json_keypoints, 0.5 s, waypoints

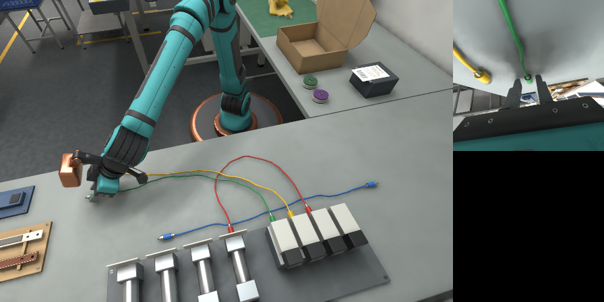R 751 -383 20, 22 -64 -74, 94 33 0, 30. Camera 1035 35 625, -60 -6 -80, -7 100 -3
{"arm": {"points": [724.4, -306.5, 107.9, 727.6, -391.5, 19.6, 774.4, -375.1, 19.5]}}

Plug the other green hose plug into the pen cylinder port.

{"arm": {"points": [724.4, -307.3, 104.6, 741.7, -387.3, 16.2, 760.6, -380.6, 16.2]}}
